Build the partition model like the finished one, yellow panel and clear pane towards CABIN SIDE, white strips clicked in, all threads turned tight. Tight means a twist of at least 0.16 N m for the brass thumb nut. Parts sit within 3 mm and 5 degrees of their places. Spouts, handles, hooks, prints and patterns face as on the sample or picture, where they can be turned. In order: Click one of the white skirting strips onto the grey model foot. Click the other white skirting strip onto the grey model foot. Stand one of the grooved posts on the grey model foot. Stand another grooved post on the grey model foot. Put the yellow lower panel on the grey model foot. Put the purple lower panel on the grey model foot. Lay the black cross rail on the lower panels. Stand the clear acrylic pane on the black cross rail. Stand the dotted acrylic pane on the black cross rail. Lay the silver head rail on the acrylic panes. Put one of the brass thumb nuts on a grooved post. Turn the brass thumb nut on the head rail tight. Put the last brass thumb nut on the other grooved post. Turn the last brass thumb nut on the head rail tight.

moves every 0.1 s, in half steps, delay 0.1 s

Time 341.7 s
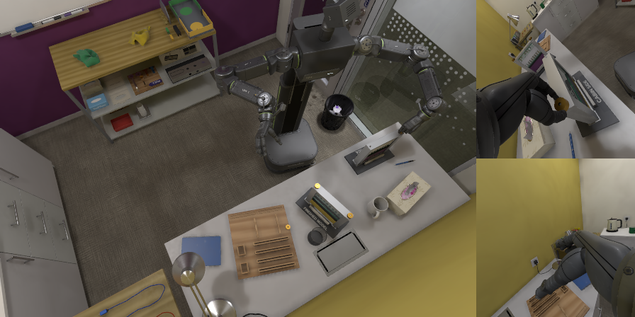C564 R530749379544553428428473436081t513490603i518589604m503590605r489590602l476588586e480755481 L719826444500600501585500552014t513479604i513444605m506463553r492465548l482466543e730772526

L500500503500466500500t500502500i500498500
L500500503498432499500t500502500i500498500
L500500503500398497500t500502500i500497500
L499498504498378499500m500500501l500500501
L496498505497374500500m500500502r500500501
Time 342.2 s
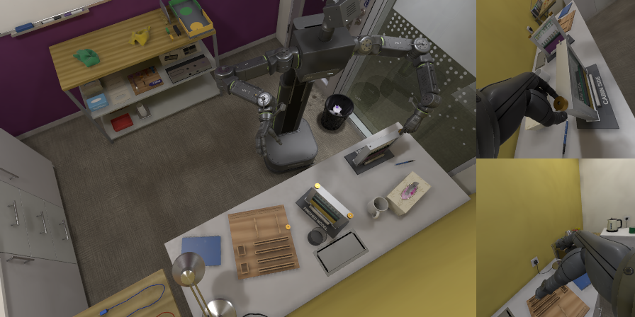C564 R530749379544553428428473436081t513490603i518589604m503590605r489590602l476588586e480755481 L719826444502600502555497584018t512482604i513441605m506462553r492465547l482466543e731767532

L493496502496376502500
L494496501496376502500
L497496497496370499500r500501501
L501496496494366498500
L503494497494392498500l501500501
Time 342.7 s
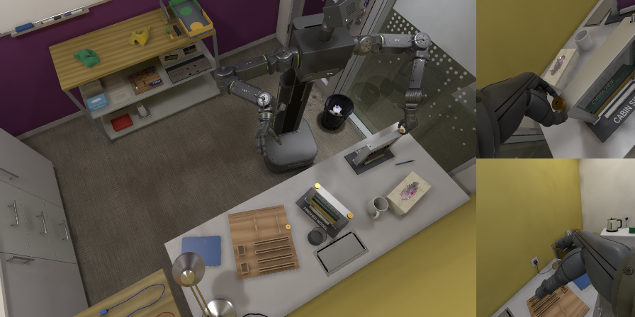C564 R530749379544553428428473436081t513490603i518589604m503590605r489590602l476588586e480755481 L718826444500600503468497595019t512482604i513440605m506462554r492465549l481466544e731763537

L503494500495434496500i500499500m500501504r500500503
Lm500500505l501502503
Lm500500505r500500502
L500498503500498500500m500500504r500500502l500501502
Ll500500501
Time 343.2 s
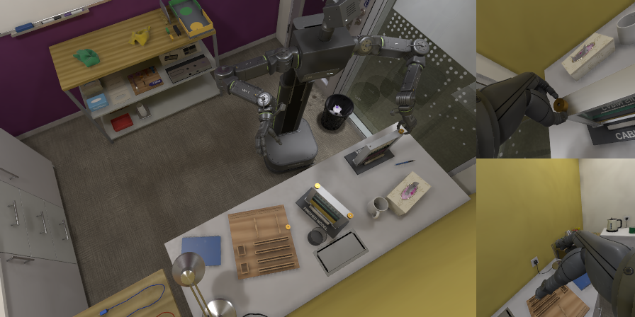C564 R530749379544553428428473436081t513490603i518589604m503590605r489590602l476588586e480755481 L719826444501600500435500576019t512482604i513439605m506463560r492466552l482467547e730769532

Lt500497500i500504500m500500502r500500504l500500503
L502500501t500496500i500505500
L502500501500502503500t500496500i500505500
L503500503500504503500t500499500
L502500501500512500500t501487497i502514496m500500499r500500499l500500499
L500498503500524500500t503473490i504526489m500500497r500500497l501500498
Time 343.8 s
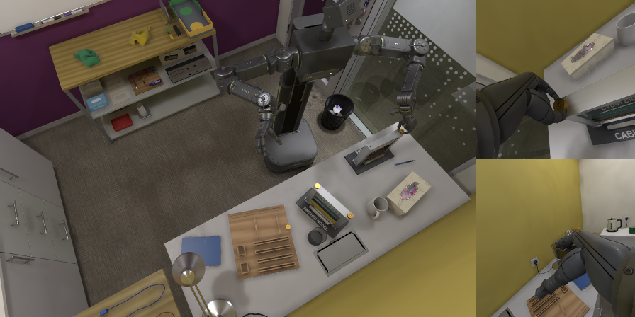C564 R530749379544553428428473436081t513490603i518589604m503590605r489590602l476588586e480755481 L719826444499600500435499576014t512479604i513443606m506463562r492466556l482467550e730769532

L499500502500542500500t503468486i505530485
L500498503499568502500t503472488i504526487m500500497r500500498l501500498
L500498503500590500500t503473489i503526488m500500497r500500498l501500498
L500498503499602502500t504476492i503523491r500500498
L502498501499606502500t503481494i502518493m500500497r500500498l500500498
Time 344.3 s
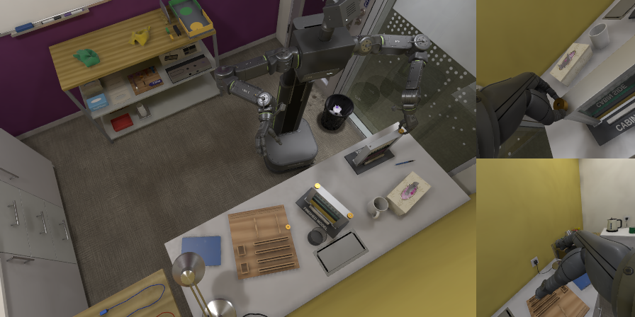C564 R530749379544553428428473436081t513490603i518589604m503590605r489590602l476588586e480755481 L719826444500600501466499594010t512477604i513446605m506463558r492466552l483467547e731764537

L503498500497608500500t503486496i502513496r500500498l500500498
L503498500496608502500t501490498i501509498m500500498r500500498
L501498498496608502500t500493499i501507499m500500498r500500498l500499498
L500498500497610503500t499495499i501505499r500499498l500499499
L497500500497610503500t499497499i501505499l500499500e494544438
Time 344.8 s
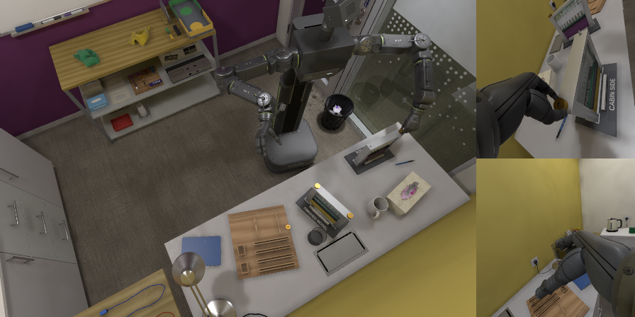C564 R530749379544553428428473436081t513490603i518589604m503590605r489590602l476588586e480755481 L719826444501600501540498591012t514478604i512444605m506463555r492466549l483467544e731765536

L497498500497600503500t499498499i501504499m500500501r499499500l500499501
L497498500499570502500i500503499m500500503r499500502l500500502
Lt499494499i501506499
Lt499489497i501510497m500500501r500500501
Lt500483495i503517494m500500499r500499499l500499499
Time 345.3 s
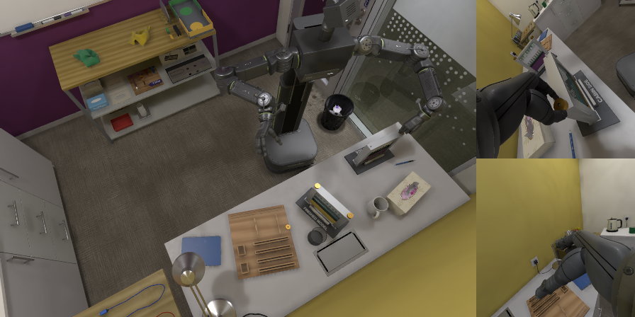C564 R530749379544553428428473436081t513490603i518589604m503590605r489590602l476588586e480755481 L719826443500600500585500552013t513479604i513444605m506463556r491465550l482466545e730772526

Lt501483495i503517494m500500498r500499498
Lt501483495l500499498
L500498503500498500500t500489497i501511497l500500499
L500498503500496500500t500497499i500502499m500500501r500500501l500500501
L500498503500490500500t500501500i499499500
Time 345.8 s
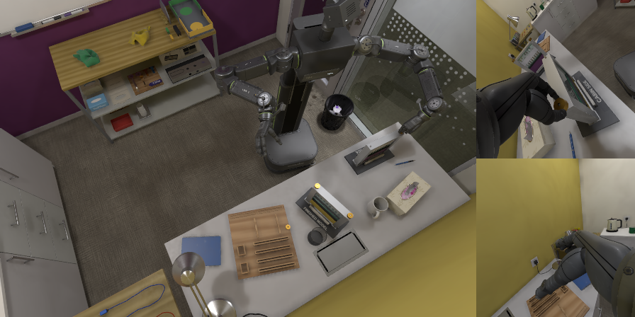C564 R530749379544553427428473436081t513490603i518589604m503590605r489590602l476588586e480755481 L719826444500600500586500551011t513478604i514445605m506463554r491465548l482465544e730772525

L499498502500480500500t500501500i500499500
L499500502500462500500t500502500i500498500
L499500502500426500500t500503500i500498500
L502500504501396498500i500498500
L499498504500378500500
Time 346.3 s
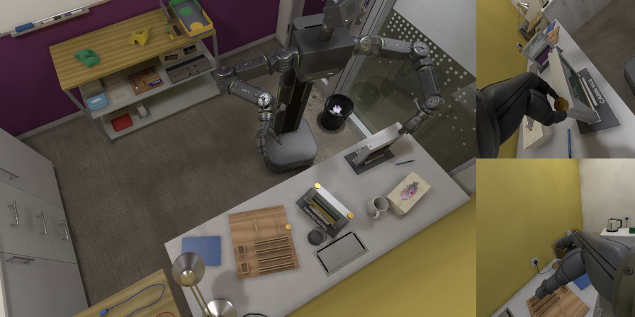C564 R530749379544553428428473436081t513490603i518589604m503590605r489590602l476588586e480755481 L719826443500600501573499568015t512480604i513442605m506463555r491465550l481465545e730769530

L496496505497374500500
L495496503497374500500t501500500
L494496501497374500500
L497496497497370500500
L500496497494368498500
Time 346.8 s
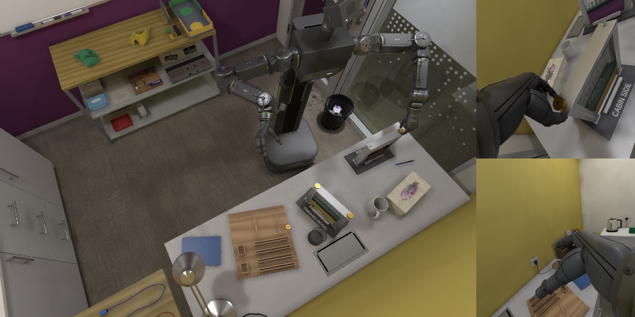C564 R530749379544553427428473436081t513490603i518589604m503590605r489590602l476588586e480755481 L719826445500600503493497600018t513482604i513441605m506463555r491465550l481465545e731763538

L504494498494398498500
L503494500495438496500
Li500499500m500500502r500500501l501501501
Lt500501500m500501504r500502503l501501502
Li500498500m499500505r500501504l500500502
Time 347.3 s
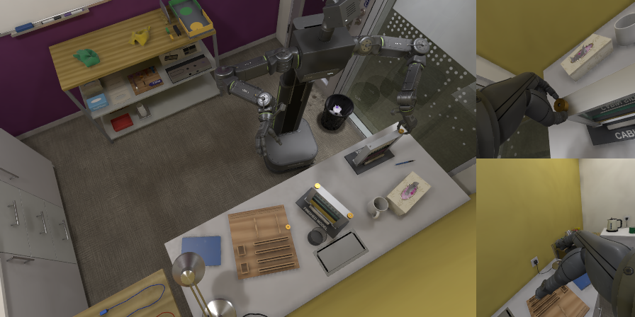C564 R530749379544553428428473436081t513490603i518589604m503590605r489590602l476588586e480755481 L719826444500600500435500576018t513482604i513441605m506463556r491465550l482466545e730768532

Lm499500504r500501504l500500502
Lm500500503r500500502
Lr500500502l500500501
Lm500500501l501501502
Lt500496500i500504500
L500500503
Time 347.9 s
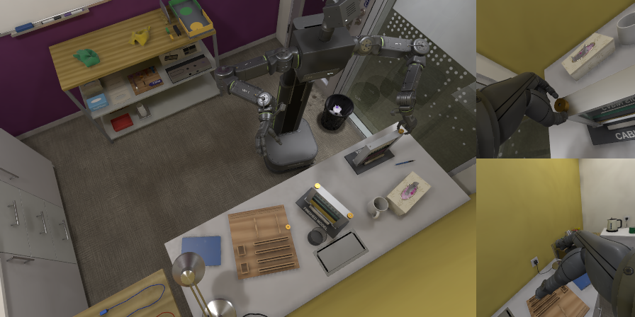C564 R530749379544553428428473436081t513490603i518589604m503590605r489590602l476588586e480755481 L719826444500600500435500576019t513483604i513439605m505464562r492466555l482466549e730769532

Li500504500
Lt500501500i499500500
Lt500488497i501512496m500500499r500500499l500500499
Lt502472489i504528488m500500497r500500497l500500498
Lt506459478i508538477
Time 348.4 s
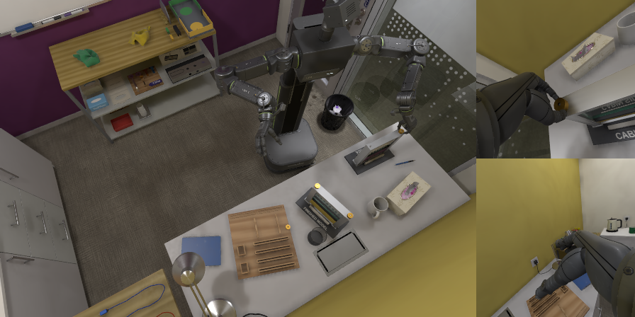C564 R530749379544553428428473436081t513490603i518589604m503590605r489590602l476588586e480755481 L719826444500600500435500576011t513477604i513445604m505464561r492466555l482467549e730769532

Lt506459476i508539475m500500497l501500498
L499498502499504502500t506459476m500500497r500500498l501500498
L499498502499508502500t506463480i507536479r500500498
L500498503500518500500t505469485i506532484m500500497r500500498l500500498
L500498503500530500500t504475490i505526489r500500498l500500498
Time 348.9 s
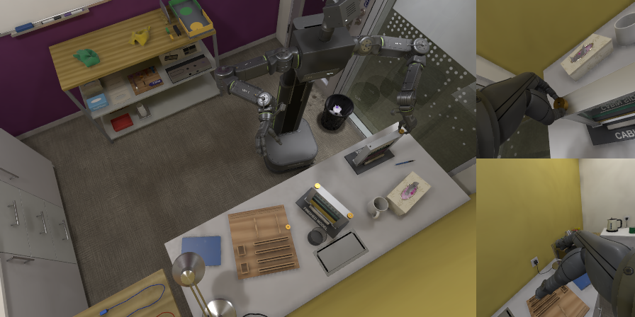C564 R530749379544553428428473436081t513490603i518589604m503590605r489590602l476588586e480755481 L719826444500600500437500577009t513475603i513445604m505464557r492466551l483467546e730768533

L499498502500552500500t502481494i503520493m500500498r500500498
L499500502500576500500t501486496i503515496m500500498r500500498l500499498
L499500502500594500500t500490497i502510497r500499498
L503500503499604502500t499493498i501507498m500499498
L503500503499608502500t499495499i501506499m500499499l500499499
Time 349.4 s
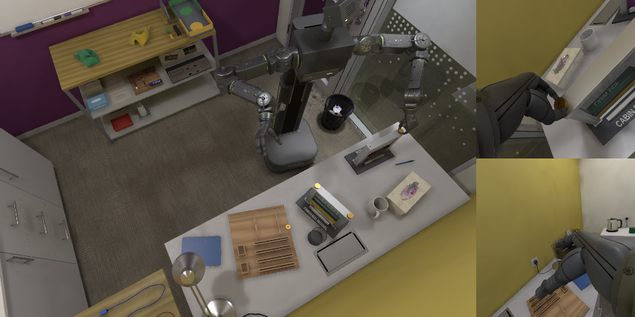C564 R530749379544553427428473436081t513490603i518589604m503590605r489590602l476588586e480755481 L719826444500600502479498598010t514477604i513445605m505463554r492466548l482466543e731764537

L503498500496608502500t499490498i501511497r500499499
L501498498496608502500t500483495i503517494l500499500
L501498498497608503500t501479493i504521492
L500498500497610503500t501480493i504520493r499499499e496540445
L497498500497610503500t501479493i502520493
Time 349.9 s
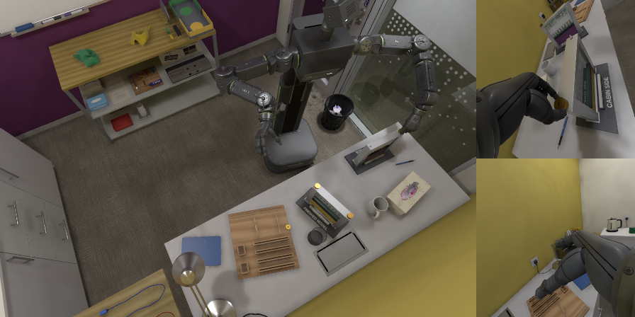C564 R530749379544553428428473436081t513490603i518589604m503590605r489590602l476588586e480755481 L719826444500600501553499585010t513477604i516445605m505463553r492465547l482465543e731765535

L496498502499588502500t502476491i500523490
L497498500499554502500t503476491
Lt504478492i500521491
Lt507476490i495524489
Lt510471487i495529485
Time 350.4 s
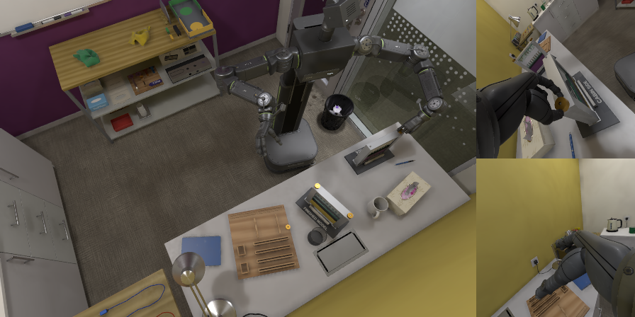C564 R530749379544553428428473436081t513490603i518589604m503590605r489590602l476588586e480755481 L719826444499600500586501551008t509475603i522447605m505463553r491464547l482465543e730772525

Lt511472488i499528486
Lt510476491i502523491
Lt506482494i501516494
Lt501489497i502510497
L499500504498496499500t497497499i501503499
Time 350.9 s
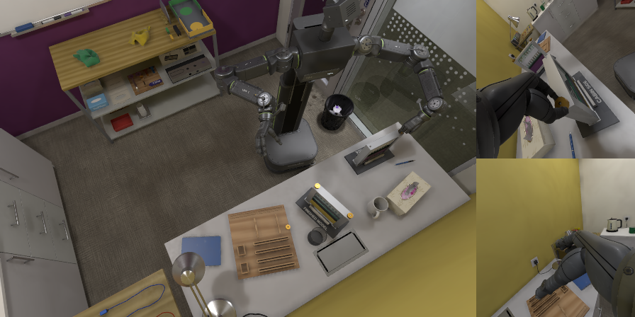C564 R530749379544553428428473436081t513490603i518589604m503590605r489590602l476588586e480755481 L719826444499600500586501551010t518476604i512445605m505463553r491464547l482465543e730772525

L499500504498490499500t496501500i501500500
L499500504500480500500t497502500i501500500
L499498502500466500500t498502500i500499500
L499500502501432498500t499502500i500499500
L500500503501398498500t499505500i500496500m500500502r500500501l500500501
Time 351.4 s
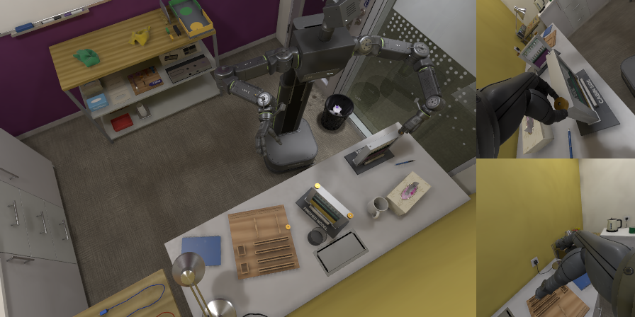C564 R530749379544553428428473436081t513490603i518589604m503590605r489590602l476588586e480755481 L719826444500600500578500563014t515479604i513443605m505463553r491464547l482465543e730771528

L499500504500380500500t499504500i500495500m500500505r500500503l500502502
L497496503497378500500t499503500m500502506r500501503l501502505
L496496502497380500500t499501500i500499500m500501506r500502505l500501503
L494496501497378500500t499500500m500500505r500500503
L497496497497372500500r500499503l500500501
